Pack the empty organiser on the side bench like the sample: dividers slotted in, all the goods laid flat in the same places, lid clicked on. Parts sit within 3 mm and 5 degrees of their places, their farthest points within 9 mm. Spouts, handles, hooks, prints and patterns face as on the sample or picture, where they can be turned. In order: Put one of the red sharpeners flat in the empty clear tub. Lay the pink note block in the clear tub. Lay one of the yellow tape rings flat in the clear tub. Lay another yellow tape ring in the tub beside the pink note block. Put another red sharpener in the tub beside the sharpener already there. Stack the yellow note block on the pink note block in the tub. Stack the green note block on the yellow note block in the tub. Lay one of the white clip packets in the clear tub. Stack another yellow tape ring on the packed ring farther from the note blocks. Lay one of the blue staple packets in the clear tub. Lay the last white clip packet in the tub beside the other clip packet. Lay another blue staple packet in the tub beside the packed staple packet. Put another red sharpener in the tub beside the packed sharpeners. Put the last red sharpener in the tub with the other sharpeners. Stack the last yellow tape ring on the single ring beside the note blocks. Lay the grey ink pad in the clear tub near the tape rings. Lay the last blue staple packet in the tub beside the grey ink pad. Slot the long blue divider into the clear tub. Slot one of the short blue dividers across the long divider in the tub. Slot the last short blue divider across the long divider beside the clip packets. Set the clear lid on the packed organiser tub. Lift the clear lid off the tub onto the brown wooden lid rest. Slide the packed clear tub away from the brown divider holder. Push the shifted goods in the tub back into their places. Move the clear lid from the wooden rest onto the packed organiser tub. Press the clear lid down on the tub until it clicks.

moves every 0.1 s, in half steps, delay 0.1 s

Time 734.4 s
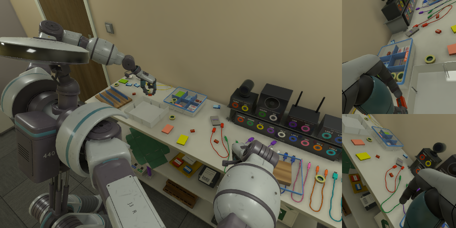C541 R560687378501600500509500600046t521513653i521603654m508555593e501614258 L456707550500600501400500506009t521463653i524421655m508445586e332597537

L540506460498562499500
L545514457500556500500
L545526457500544500500
L540536460500528500500
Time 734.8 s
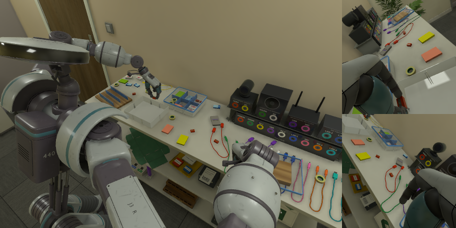C541 R560688378501600500509500600046t521513653i521603654m508555593e501614258 L465709541500600501411500546009t521463653i524421655m508445586e338612540

L531536466498514499500
L522528477
L510518486
hold
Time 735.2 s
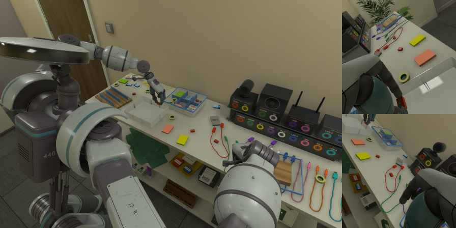C541 R560688378501600500509500600046t521513653i521603654m508555593e501614258 L471716535500600500416500554009t521463653i524421655m508445586e347617542

hold
hold
L501514502502498499500
L503530503
